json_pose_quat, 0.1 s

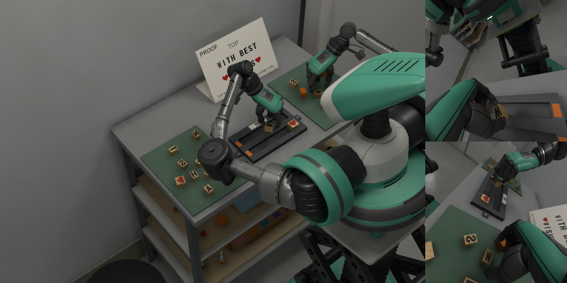R 479 -250 903, -1 0 -100, 18 98 0, 29, tips 15 16 125, 15 77 126, 7 44 74, -10 40 66, -22 40 59. L 441 12 919, 0 0 -100, 86 51 0, 12, tips 15 -29 124, 15 -66 125, 7 -45 63, -10 -43 55, -22 -42 51. Base. Camera -522 901 2315, 55 -38 -75, -61 -79 -5
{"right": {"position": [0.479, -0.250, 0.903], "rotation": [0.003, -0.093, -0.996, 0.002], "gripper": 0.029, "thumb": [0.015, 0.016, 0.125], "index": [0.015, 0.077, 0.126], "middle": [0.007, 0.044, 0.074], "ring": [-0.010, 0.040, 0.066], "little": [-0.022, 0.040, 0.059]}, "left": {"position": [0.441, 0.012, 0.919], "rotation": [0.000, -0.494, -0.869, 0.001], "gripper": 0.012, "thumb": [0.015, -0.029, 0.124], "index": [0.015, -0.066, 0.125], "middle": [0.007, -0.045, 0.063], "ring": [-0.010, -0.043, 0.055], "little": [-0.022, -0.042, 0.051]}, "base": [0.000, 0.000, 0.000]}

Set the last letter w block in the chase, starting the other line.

{"right": {"gripper": 0.030, "thumb": [0.015, 0.017, 0.125]}, "left": {"position": [0.429, -0.033, 0.915], "rotation": [0.000, -0.651, -0.759, 0.002], "gripper": 0.000, "thumb": [0.016, -0.042, 0.121], "index": [0.017, -0.052, 0.121], "middle": [0.007, -0.045, 0.062], "ring": [-0.010, -0.043, 0.056]}}
